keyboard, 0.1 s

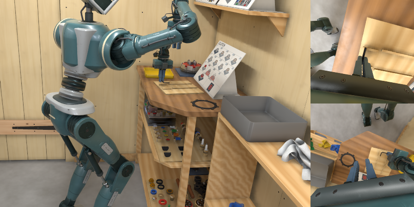R 127 260 1542, 0 100 -1, -69 0 72, 20. L 73 496 1732, 0 100 0, 95 0 30, 4. Base. Camera 1388, 3 35 94, 100 -7 0

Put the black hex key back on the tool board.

L> d1 f4 w1 x4
